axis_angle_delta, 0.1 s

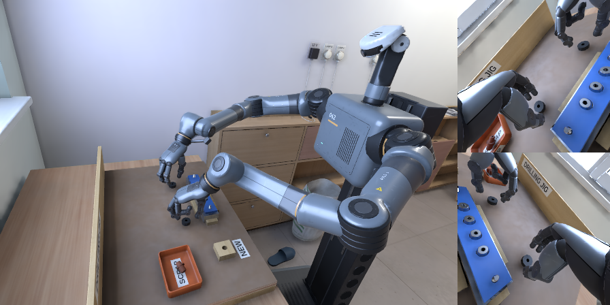R 678 -144 86, 0 1 -100, 77 64 1, 43, tips 17 18 123, 26 77 124, 6 77 124, -13 40 67. L 639 59 83, -1 0 -100, -98 20 1, 43, tips 17 -17 123, 26 -77 124, 6 -76 124, -13 -40 67. Base. Camera 711 678 637, -25 -85 -46, -97 22 12

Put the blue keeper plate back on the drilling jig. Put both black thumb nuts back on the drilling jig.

right position: 0.0 0.0 0.0; rotation: -0.89 -0.46 -0.02 0.1; gripper: 4.3; thumb: 0.0 0.0 0.0; index: 0.0 0.0 0.0; middle: 0.0 0.0 0.0; ring: 0.0 0.0 0.0
left position: 0.0 0.0 0.0; gripper: 4.3; thumb: 0.0 0.0 0.0; index: 0.0 0.0 0.0; middle: 0.0 0.0 0.0; ring: 0.0 0.0 0.0
base: 0.0 0.0 0.0
